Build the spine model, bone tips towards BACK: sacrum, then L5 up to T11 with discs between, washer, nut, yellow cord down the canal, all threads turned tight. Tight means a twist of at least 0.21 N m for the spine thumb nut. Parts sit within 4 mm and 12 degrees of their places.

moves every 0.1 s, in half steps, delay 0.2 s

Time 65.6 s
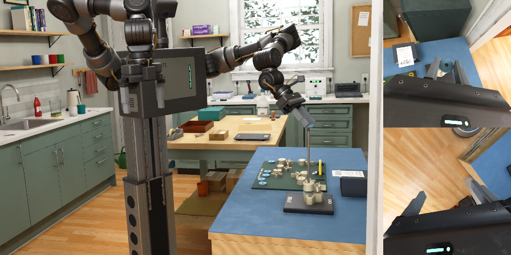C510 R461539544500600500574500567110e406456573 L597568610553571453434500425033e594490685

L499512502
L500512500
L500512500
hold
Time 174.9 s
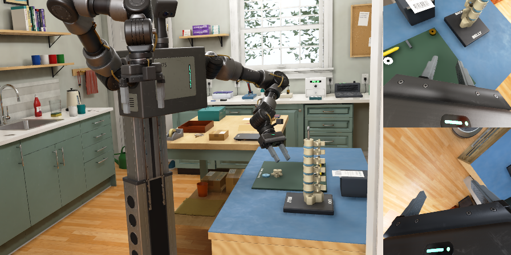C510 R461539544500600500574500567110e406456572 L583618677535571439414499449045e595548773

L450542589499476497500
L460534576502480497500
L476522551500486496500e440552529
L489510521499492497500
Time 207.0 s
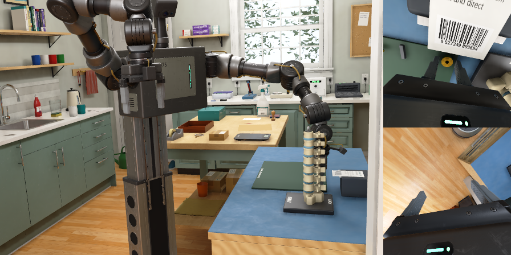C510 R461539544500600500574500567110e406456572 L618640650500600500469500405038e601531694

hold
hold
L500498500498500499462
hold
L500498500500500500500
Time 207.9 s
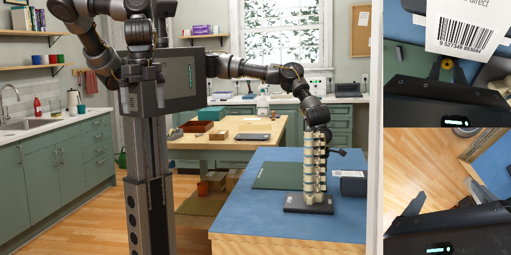C510 R461539544500600500574500567110e406456572 L618641650500600500469500405027e601531694

L498468499
L498448496500494500500
L495438490500482500500
L491430480500462500500
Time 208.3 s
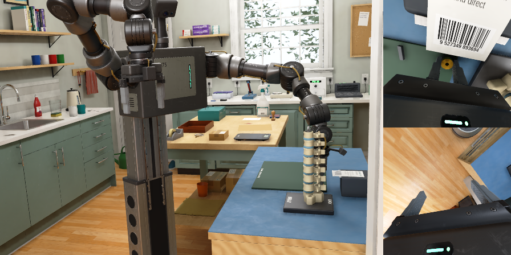C510 R461539544500600500574500567110e406456572 L618637650500600500470500405027e602528696

L486426473500442500500
L482422465502428501500
L480422460502422501500
L479422459502420501500
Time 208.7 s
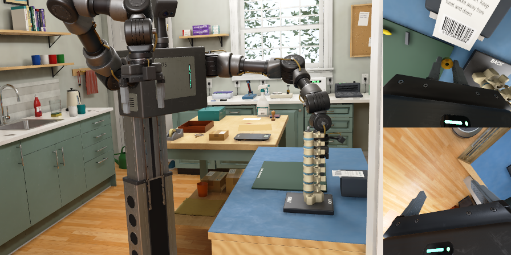C510 R461539544500600500574500567110e406456572 L617625646500600500492500400027e603522697

L480422460500420500500
L480422460500420500500e487460475
L480422460500418500500e484448469
L480424460500420500500e481442467
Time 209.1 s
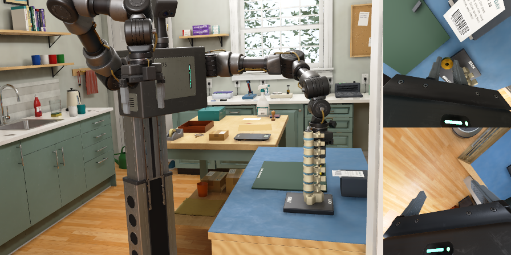C510 R461539544500600500574500567110e406456572 L612608638500600500549500413027e601515692

L481426462500420500500e478440467
L482430465500420500500e477442472
L483432466500420500500e476448471
L486438470500420500500e475452473
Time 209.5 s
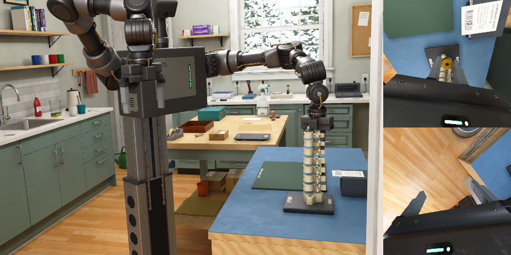C510 R461539544500600500574500567110e406457572 L609594630500600500587500451027e597503686

L486440470499420502500e474452474
L486438470499420502500e472454473
L486438470500420500500e469454474
L486440470502420501500e465460469
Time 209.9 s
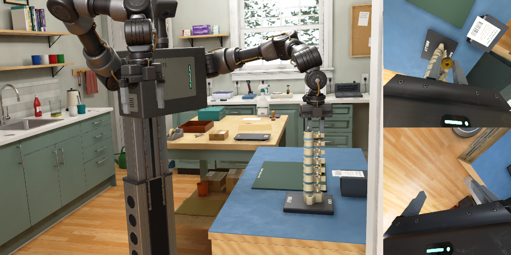C510 R461539544500600500574500567110e406456572 L606581624500600500600500503027e592494681

L486438470500420500500e467464470
L486444470500424500500e467470473
L484456469500434500500e467478470
L483474466500452500500e466490464
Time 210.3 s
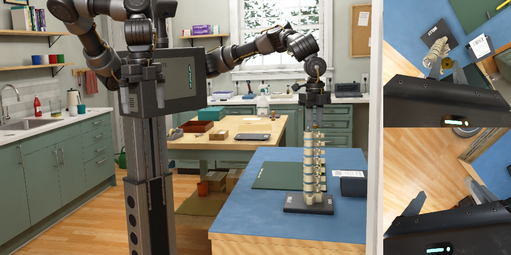C510 R461539544500600500574500567110e406456572 L603570618500600500585500553027e586487676

L483490463500476500500e465500462
L487498468
L493500481
hold
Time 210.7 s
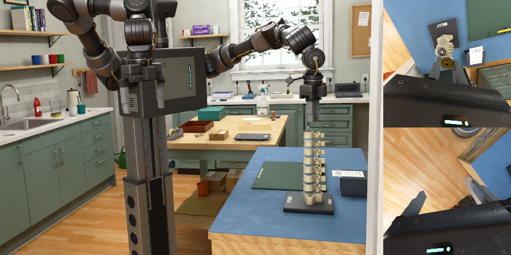C510 R461539544500600500574500567110e406457572 L600565612500600500567500574027e581485671

L499500502
hold
hold
L496502502
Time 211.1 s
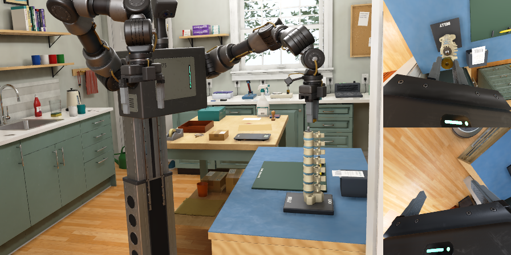C510 R461539544500600500574500567110e406457572 L599565610500600500567500574027e578486668

L493504503
L491506504
L491508506500498500500
L491508506
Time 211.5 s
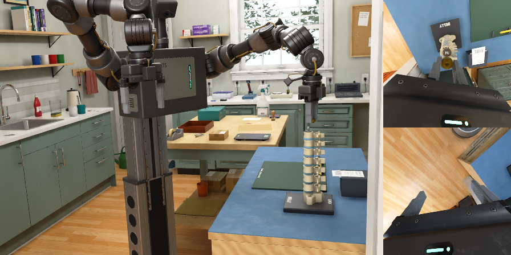C510 R461539544500600500574500567110e406457572 L598566610500600500567500574027e579486669

L491506506
L493508503
L494510501
L497512501
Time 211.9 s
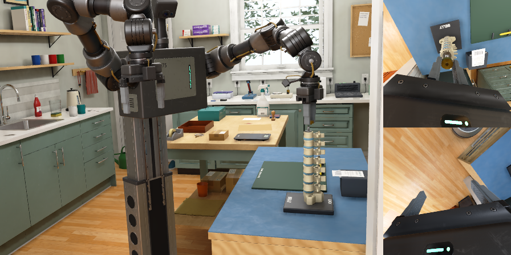C510 R461539544500600500574500567110e406457572 L596567611500600500566500575027e581486671

L500512500
L502512501
L500512500
L500510500
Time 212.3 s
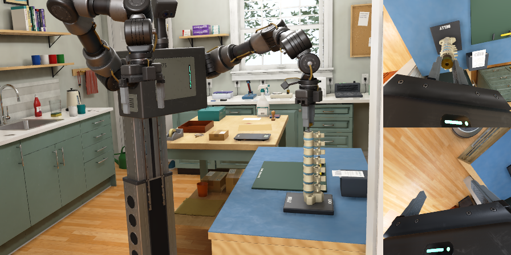C510 R461539544500600500574500567110e406457572 L596570611500600500566500575027e581488671

L500510500
L500506500
hold
hold
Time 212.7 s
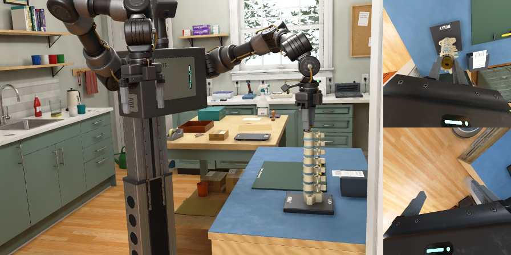C510 R461539544500600500574500567110e406457572 L596571611500600500566500575027e582489670

L500504500500544500500
L500504500500586500500
L500504500500612500500
L500504500500616500500
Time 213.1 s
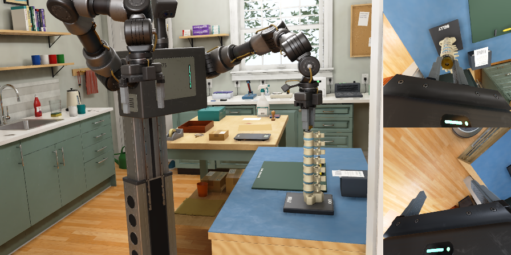C510 R460539544500600500574500567110e406457572 L596571611500600500583500555027e581488671

L500504500500618500500
L500504500500618500500e499494502
L500504500500618500500e502502501
L500504500500618500500e504506500
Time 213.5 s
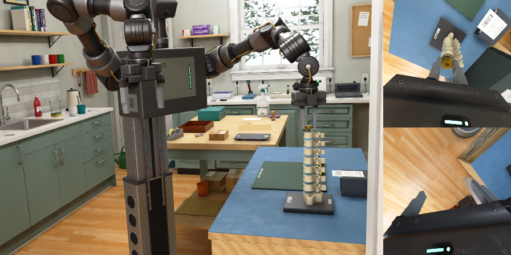C510 R460539544500600500574500567110e406457572 L596571611500600500598500482027e580485671

L500504500500618500500
L500502500500618500500e502502501
L500502500500618500500e502504501
L500502500500616500500e503506502
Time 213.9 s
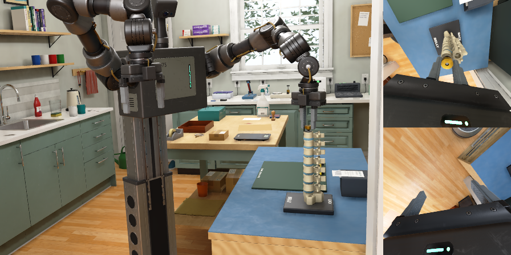C510 R461539544500600500574500567110e406456572 L596571611500600500565500424027e580485670

L500502500500616500500
L500502500500616500500e500500500
L500502500500618500500e502502501
L500502500499616502500e504506500
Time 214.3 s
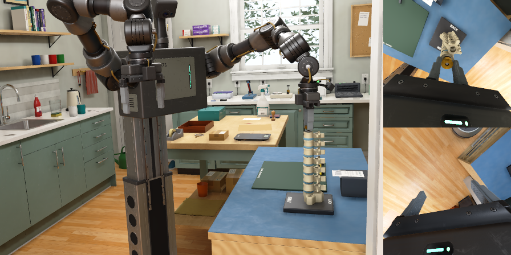C510 R461539544500600500574500567110e406456572 L596571611500600500483500401027e580485670

L500502500500616500500e502502501
L500502500500616500500e502502501
L500502500500616500500
L500502500500614500500e498498499
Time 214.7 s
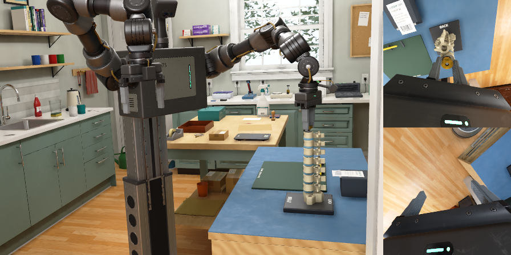C510 R460539544500600500574500567110e406456572 L596571611500600500418500442027e580485671

L500500500500616500500e502502501
L500500500500616500500e503506502
L500500500500616500500e502502501
L500500500500616500500e500500500
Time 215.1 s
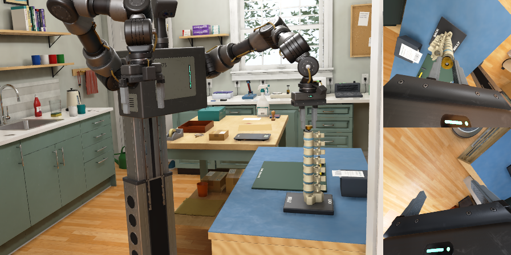C510 R461539544500600500574500567110e406456572 L596571611500600500401500516027e580485671

L500500500500616500500e500500500
L500500500500614500500e500500500
L500500500500616500500
L500500500500608500510
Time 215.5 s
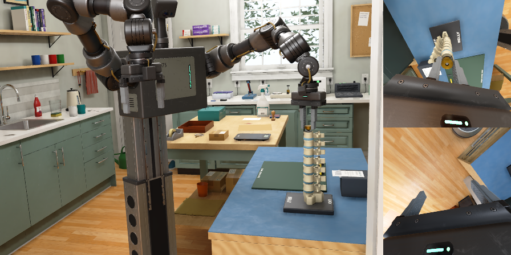C510 R461539544500600500574500567110e406457572 L596572611500600500441500580027e580485671

L500500500500574500509
hold
hold
L502500501500492500500
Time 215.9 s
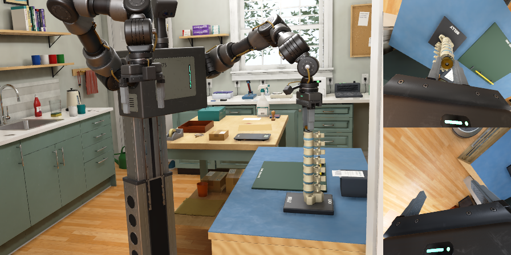C510 R461539544500600500574500567110e406456572 L596572611500600500488500599037e579483671

L502500501500454500500
L500500500500412500500
L500500500500386500500
L500500500500380500500
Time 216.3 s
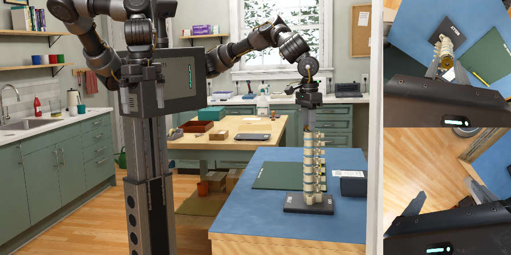C510 R461539544500600500574500567110e406456572 L596572611500600500461500592036e580484670

L500500500500380500500
L500500500500380500500e506516499
L501500503500378500500e503506499
L499498502500380500500e500498500
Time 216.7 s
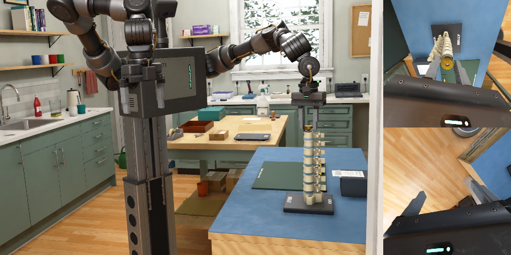C510 R461539544500600500574500567110e406456572 L596572611500600500411500545036e581488671

L499498502500380500500
L500500500500380500500e500502500
L502502501500378500500e500500500
L500500500500378500500e498496499
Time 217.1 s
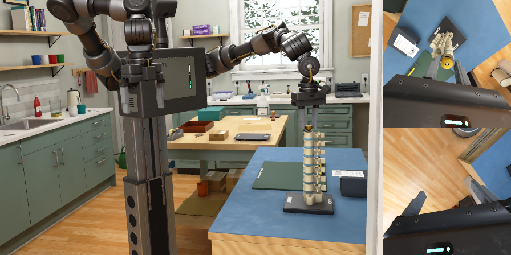C510 R460539544500600500574500567110e406456572 L596571611500600500409500458036e582489671

L500498500500380500500e500498500
L499500502500378500500e498496499
L499500502500378500500e498498499
L499500502500378500500e500500500
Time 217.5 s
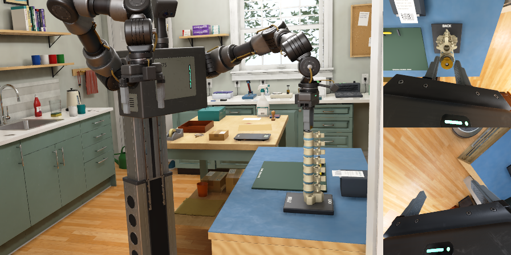C510 R461539544500600500574500567110e406456572 L596572611500600500469500405036e582489671

L500498500500380500500e500502500
L500500500500380500500e500500500
L500500500500380500500e500502500
L500500500500378500500e500500500
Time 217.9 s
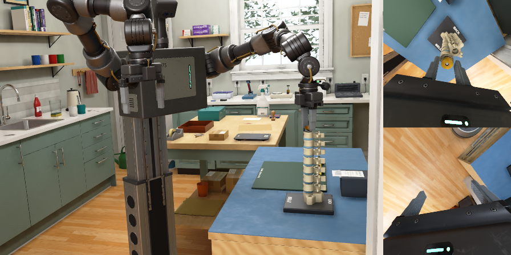C510 R461539544500600500574500567110e406457572 L596572611500600500547500412036e582489671

L500500500500378500500e500500500
L500500500500378500500e498498499
L500500500500380500500e500502500
L500500500500380500500e500502500
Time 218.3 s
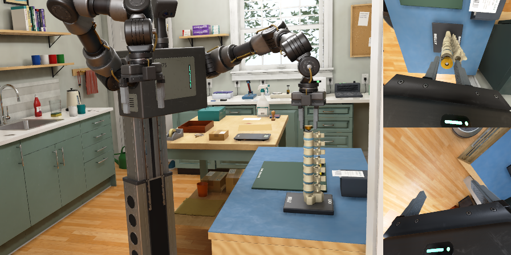C510 R461539544500600500574500567110e406456572 L596572611500600500593500464036e582489671

L500500500499378502500e502500501
L499500502499378502500
L501498503500378500500e504510500
L501500503500386500500e501504498
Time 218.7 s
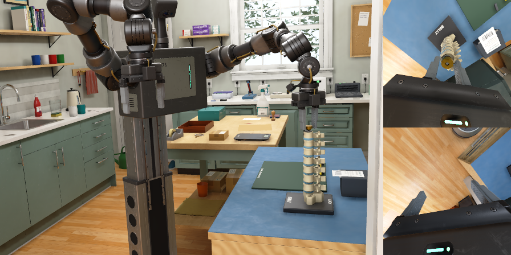C510 R461539544500600500574500567110e406456572 L596572611500600500585500552036e582489671

L500500500500424500500
hold
hold
L502500501500500500464
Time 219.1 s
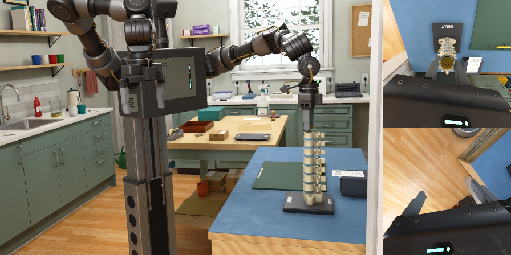C510 R461539544500600500574500567110e406457572 L596572611500600500547500588036e582490671

hold
hold
hold
hold
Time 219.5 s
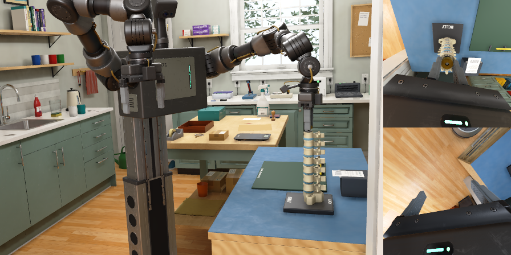C510 R461539544500600500574500567110e406457572 L596572611500600500547500588027e582490671

hold
L500500500500544500500
L500500500500590500500
L500500500500618500500e488472500
L500500500500620500500
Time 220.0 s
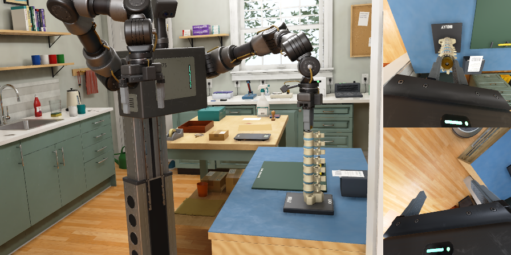C510 R461539544500600500574500567110e406457572 L596572611500600500568500573026e582489671

L500500500500620500500e491480499
L500500500500620500500e497494501
L500500500500622500500
L502500501500620500500e498498499
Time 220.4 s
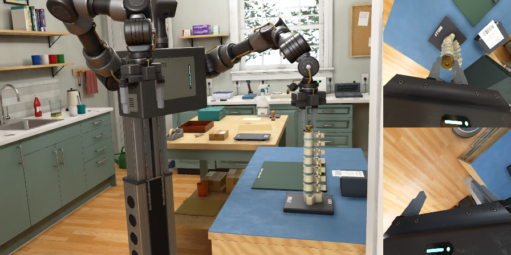C510 R460539544500600500574500567110e406456572 L596572611500600500599500511026e580485671

L502500501500620500500e502502501
L502500501500620500500e503504502
L502500501500620500500e501500503
L502500501500620500500e502504501
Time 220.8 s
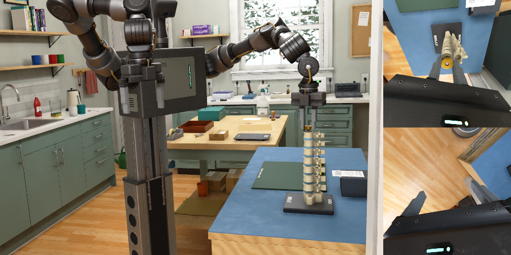C510 R460539544500600500574500567110e406456572 L596572611500600500570500429026e580485671

L502500501500620500500
L502500501500620500500e502502501
L502500501500622500500e502502501
L502500501500622500500e502502501
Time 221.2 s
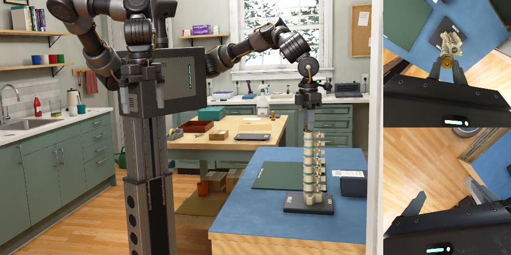C510 R460539544500600500574500567110e406456572 L596572611500600500497500400026e580485670

L502500501500622500500e498498499
L501500498500622500500e499500502
L501500498500620500500e501502503
L501500498499620502500
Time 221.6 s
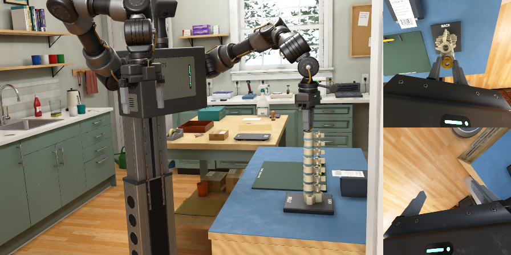C510 R460539544500600500574500567110e406456572 L596572612500600500425500433026e580485670

L501500498499622502500e501498503
L501500498500622500500e502504501
L500500500500620500500
L500500500499620502500e501498503
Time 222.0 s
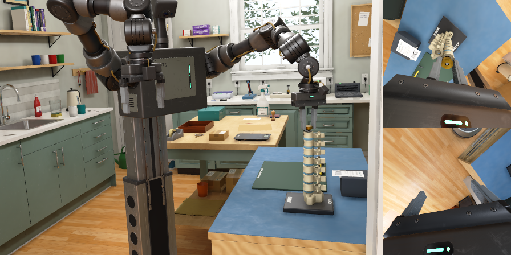C510 R461539544500600500574500567110e406456572 L596572612500600501400500508026e580485670

L500500500499622502500e502500504
L500500500500622500500e503504502
L500500500500622500500
L500500500500614500510
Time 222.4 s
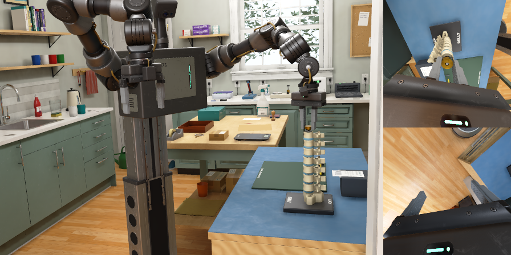C510 R461539544500600500574500567110e406456572 L596572612500600500436500577026e580485671

L500500500500576500500
hold
hold
L500500500500492500500
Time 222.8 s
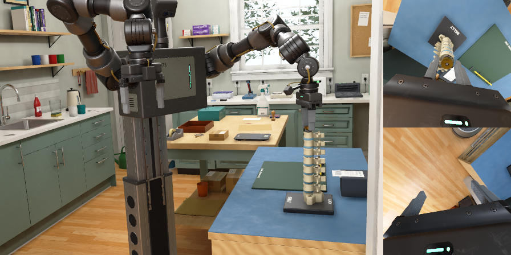C510 R460539544500600500574500567110e406456572 L596572611500600500486500599036e579483670

L500500500500454500500
L500500500500412500500
L500500500500388500500
L499500502500380500500
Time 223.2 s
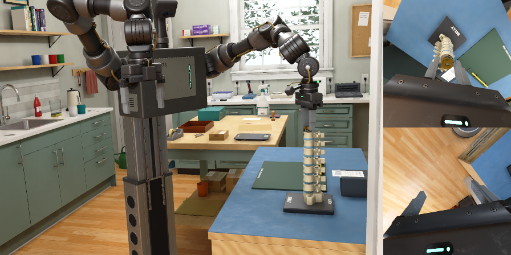C510 R461539544500600500574500567110e406456572 L596572611500600500459500591036e580484670

L502500501500378500500
L502500501500378500500e507518500
L500500500500380500500e503508502
L499500502500380500500e502500501
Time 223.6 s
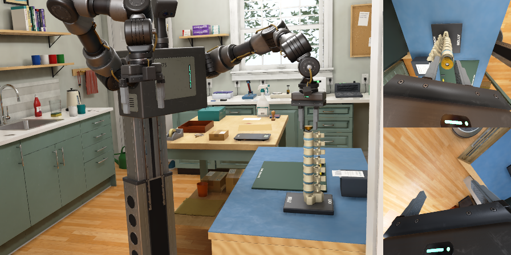C510 R461539544500600500574500567110e406456572 L596572611500600500406500533036e582489670

L497500501500378500500e500500500
L499500502500380500500e500498500
L500500500500380500500e498498499
L502498501500378500500
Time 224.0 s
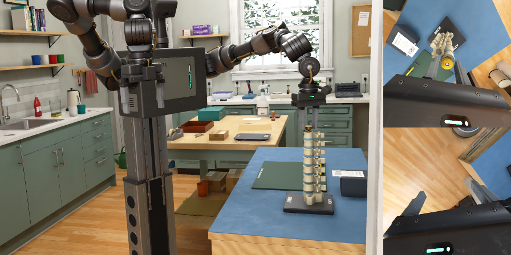C510 R460539544500600500574500567110e406457572 L596572611500600500411500455036e582489671

L500498500500378500500e500500500
L500500500500380500500e498498499
L500500500500380500500e497494498
L499500502500378500500e500498500
